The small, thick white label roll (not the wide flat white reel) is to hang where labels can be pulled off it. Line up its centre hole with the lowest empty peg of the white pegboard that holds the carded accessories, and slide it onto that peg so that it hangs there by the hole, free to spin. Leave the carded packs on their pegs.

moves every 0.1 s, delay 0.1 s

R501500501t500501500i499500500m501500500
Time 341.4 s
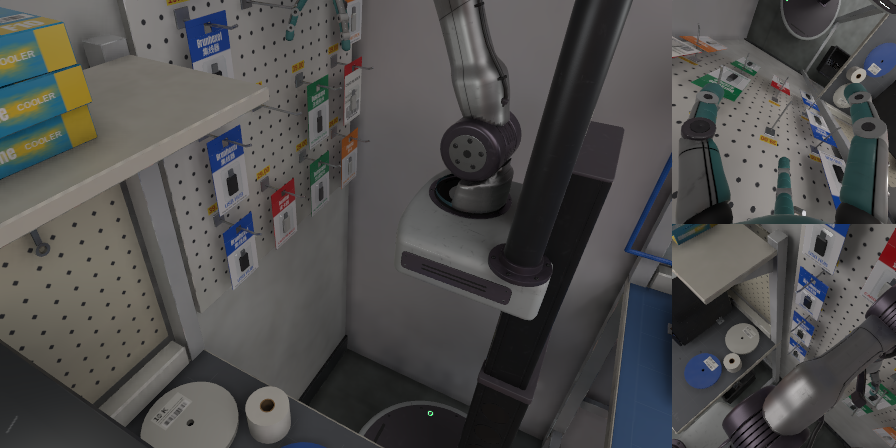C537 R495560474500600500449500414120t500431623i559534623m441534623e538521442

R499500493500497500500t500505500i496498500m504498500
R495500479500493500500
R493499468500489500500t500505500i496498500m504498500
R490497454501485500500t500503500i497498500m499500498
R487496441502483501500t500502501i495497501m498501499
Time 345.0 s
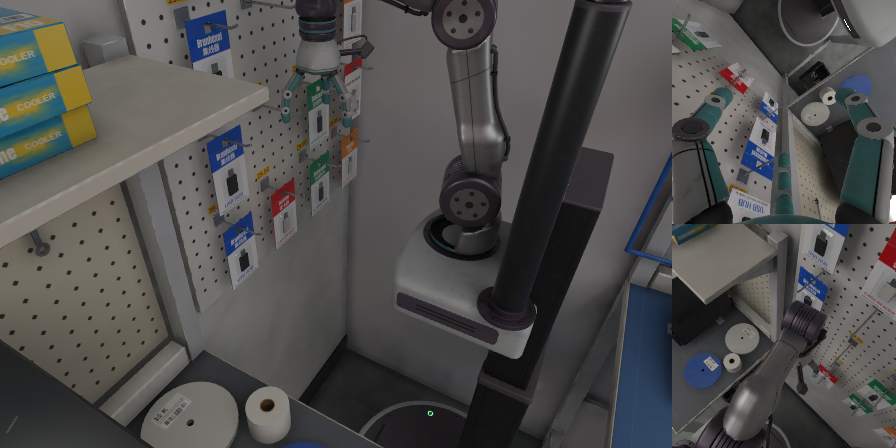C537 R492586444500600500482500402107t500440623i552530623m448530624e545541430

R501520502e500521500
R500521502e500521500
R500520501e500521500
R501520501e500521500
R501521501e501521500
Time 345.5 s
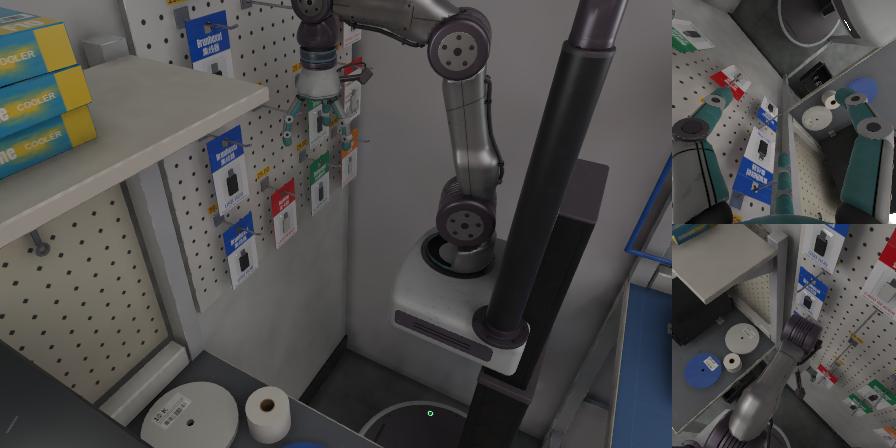C537 R492597445500600500482500402107t500440623i552530623m448530624e545552430

R501521501e500521500
R500520501e500521500
R500520501e500521500
R501520501e500521500
R501522501e501521500
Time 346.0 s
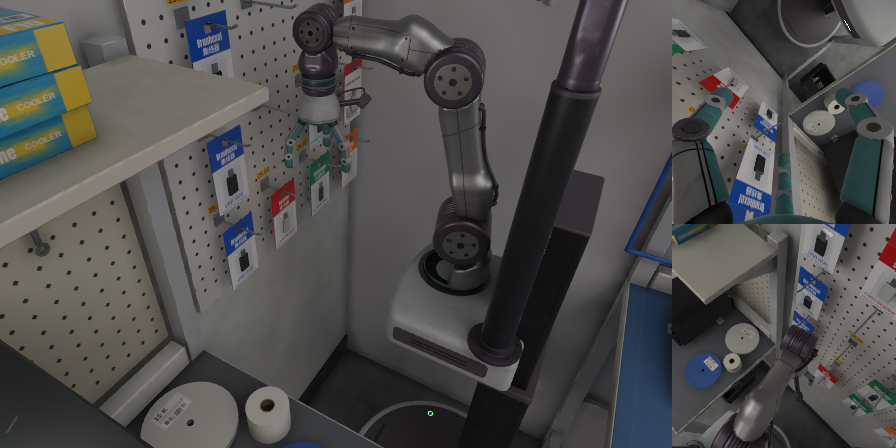C537 R492608444500600500482500402107t500440623i552530623m448530624e545563430

R501522501e500521500
R501521501e500521500
R500520501e500521500
R500519501e500521500
R501519501e500521500
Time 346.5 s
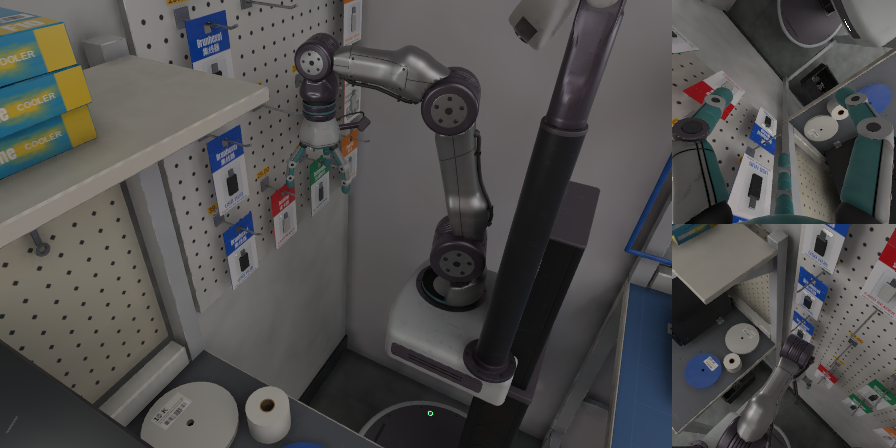C537 R492619444500600500482500402107t500440623i552530623m448530624e545574430

R501521501e500521500
R501521501e500521500
R500522501e500521500
R500520501e500521500
R501520501e500521500
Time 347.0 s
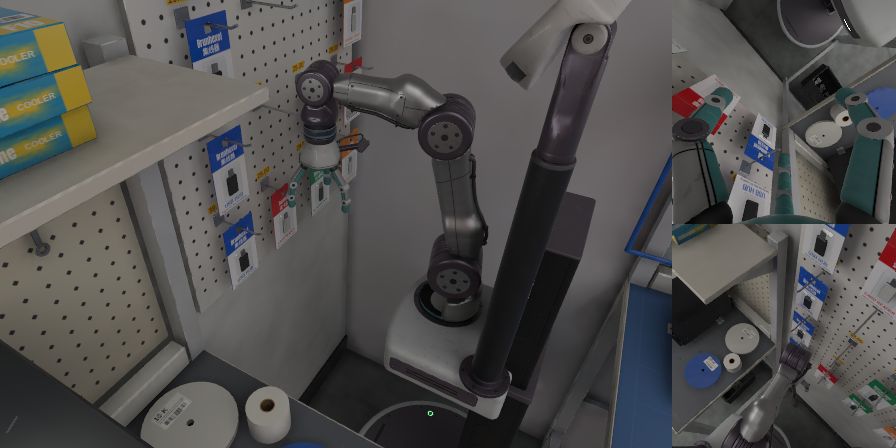C537 R492630444500600500482500402107t500440623i552530623m448530624e545585430

R501521501e500521500
R501521502e500521500
R500521501e500521500
R500520501e500521500
R500520501e500521500
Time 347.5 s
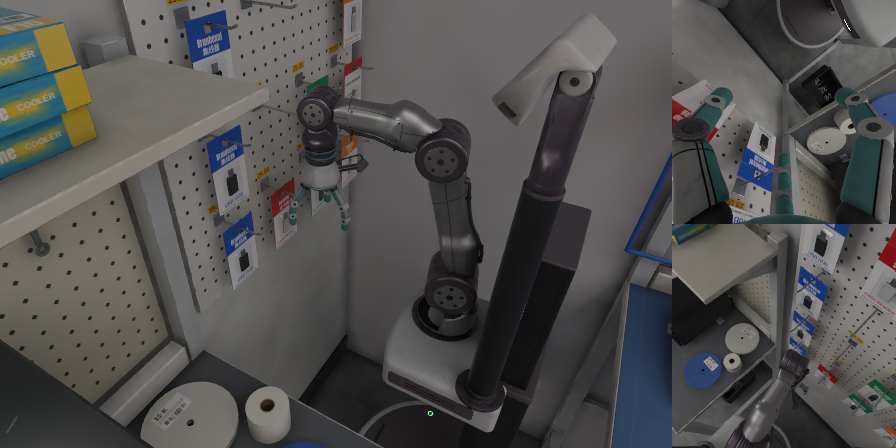C537 R492641444500600500482500402107t500440623i552530623m448530624e545596430

R501521501e500521500
R501521501e501521500
R501521501e500521500
R500521501e500521500
R500519501e500521500
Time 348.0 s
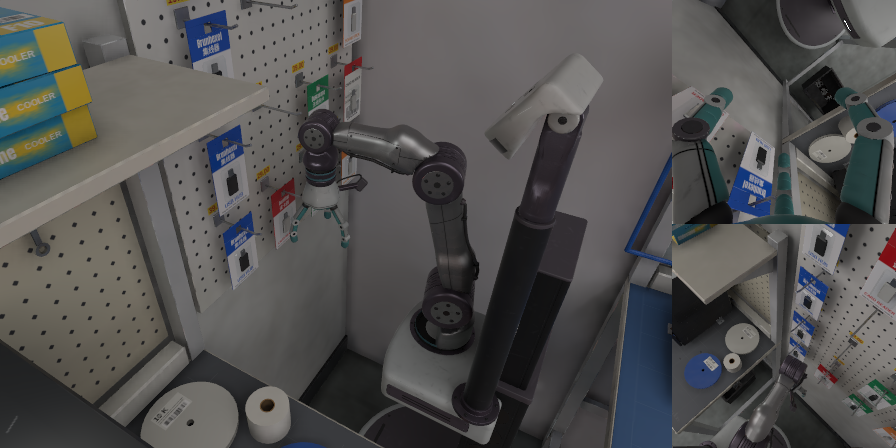C537 R492653445500600500482500402107t500440623i552530623m448530624e545607430

R500516501e499521500
R501513501e499519500
R501510501e500513500
R501506501e500507500
hold
